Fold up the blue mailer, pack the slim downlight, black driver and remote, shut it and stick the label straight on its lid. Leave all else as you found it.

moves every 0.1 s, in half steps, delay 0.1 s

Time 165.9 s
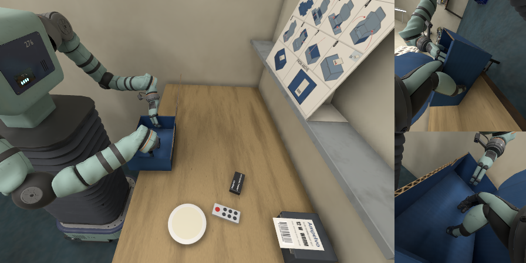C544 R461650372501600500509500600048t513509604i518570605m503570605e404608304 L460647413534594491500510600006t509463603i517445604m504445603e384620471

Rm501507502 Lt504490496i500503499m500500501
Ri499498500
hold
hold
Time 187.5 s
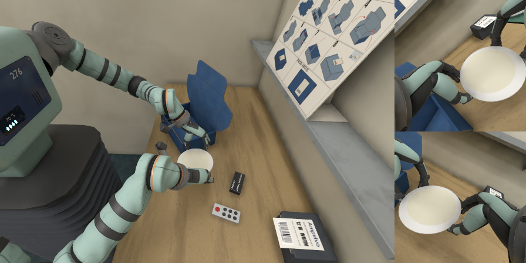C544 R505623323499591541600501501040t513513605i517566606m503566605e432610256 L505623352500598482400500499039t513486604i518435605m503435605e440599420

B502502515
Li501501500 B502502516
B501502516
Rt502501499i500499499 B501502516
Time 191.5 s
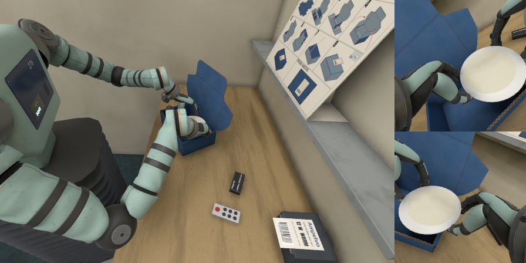C544 R505623371486591538594501534041t513513605i518565605m503566605e458610284 L496623399506598483406500467039t513486604i518435605m503435605e413599442

B502501516
B501502516
Rt502501499i500499499 B501502515
B502502514
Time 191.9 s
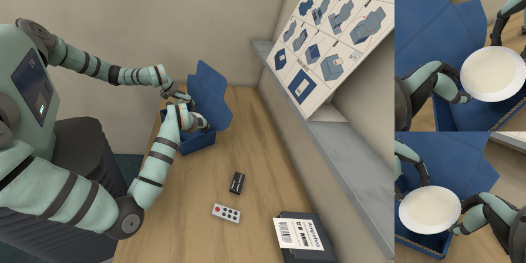C544 R504623378484591538592501538040t512513605i518565605m503566605e461610289 L493623405507598484407500462039t513486604i518435605m503435605e408599444

B501501513
B501501511
B501501509
Ri501500501 B501501507
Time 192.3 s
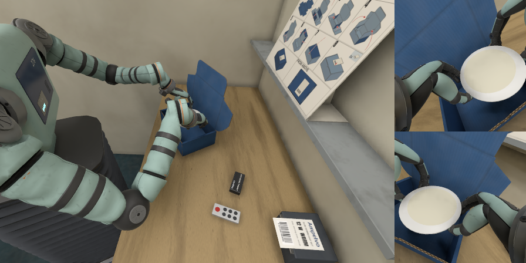C544 R503623384482591537591501542039t513514604i517565604m503566605e464610293 L491623411507598484409500458039t513486604i518435605m503435605e404599446

Lt502499500 B500500504
Rt501501501
B500500503
Rt501500501 Lt502499500 B501501508
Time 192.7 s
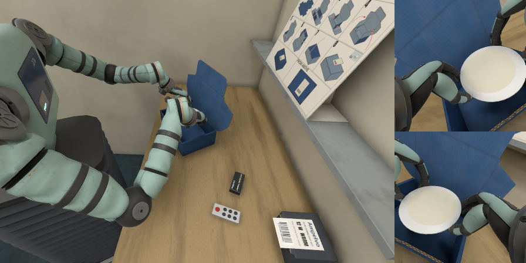C544 R502623386482591537590501543040t513514604i518566605m503566605e464610294 L490623413507598484410500457040t513487604i518435605m503435605e403599447

Ri501498500 Lt502499501 B501502511
B501502513
Rt502501500 Li500500499 B502501513
B501501510
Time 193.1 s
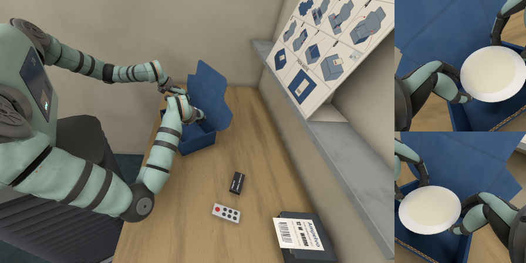C544 R501623391481591536589501546040t512513605i518566605m503566605e466610298 L488623417508598484411500454040t513487605i518435605m503435605e400599448

Ri500499500 Lt502498500 B500500506
hold
hold
Lt502498499
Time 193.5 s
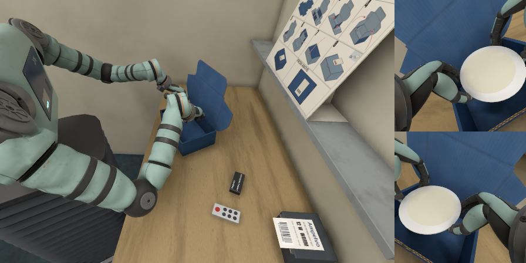C544 R500623393480591536588501548040t513513605i518566605m503566605e467610300 L486623419508598484412500453040t512487605i518435605m503435605e398599449

Rt502501499 Li500500501
hold
Ri500498500 Li500501501
hold
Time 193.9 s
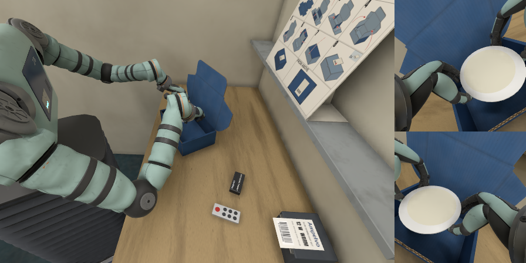C544 R500623393480591536588501548040t513513604i518566605m503566605e467610300 L486623419508598484412500453040t512486604i517434605m503435605e398599449

Rt501501500
hold
hold
R498506518 L498506518
R500518532i500499500 L500518534500502500500t503499500
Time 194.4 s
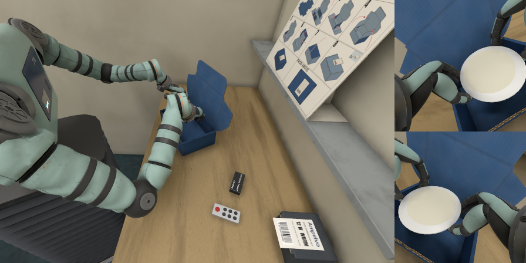C544 R500623393480591536588501548040t513513604i518565605m503566605e467610300 L486623419508598484412500453040t512487604i517435606m503435605e398599449

R498530526500502500500t501501501 L500530526i501501499
R498540510 L500538510
R496546500 L498544500
R496546498t501501500i500500499 L498546496
